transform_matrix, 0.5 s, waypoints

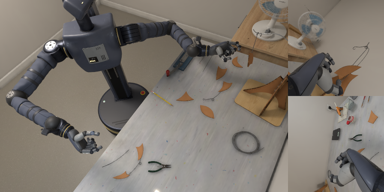R 657 -3 1066, 9 99 9, 84 -2 -55, 25, tips 15 19 124, 15 74 126, 6 43 74, -10 40 66, -22 39 59. L 346 725 1045, 88 47 0, 46 -87 -19, 33, tips 15 -13 110, 15 -80 111, 6 -43 69, -10 -42 60, -22 -40 55. Camera 980 249 1820, -55 -3 -84, 17 98 -14
right matrix: 0.543 0.835 0.088 0.657 -0.127 -0.022 0.992 -0.003 0.830 -0.550 0.094 1.066; gripper: 0.025; thumb: 0.015 0.019 0.124; index: 0.015 0.074 0.126; middle: 0.006 0.043 0.074; ring: -0.010 0.040 0.066; little: -0.022 0.039 0.059
left matrix: 0.087 0.461 0.883 0.346 -0.169 -0.867 0.469 0.725 0.982 -0.190 0.003 1.045; gripper: 0.033; thumb: 0.015 -0.013 0.110; index: 0.015 -0.080 0.111; middle: 0.006 -0.043 0.069; ring: -0.010 -0.042 0.060; little: -0.022 -0.040 0.055

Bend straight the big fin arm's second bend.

right gripper: 0.026; thumb: 0.014 0.019 0.124; index: 0.015 0.074 0.125; ring: -0.010 0.040 0.065; little: -0.021 0.039 0.060
left matrix: 0.086 0.461 0.883 0.339 -0.169 -0.867 0.469 0.720 0.982 -0.190 0.003 1.046; gripper: 0.034; thumb: 0.015 -0.013 0.109; index: 0.015 -0.081 0.111; middle: 0.006 -0.044 0.073; ring: -0.010 -0.041 0.064; little: -0.021 -0.039 0.059
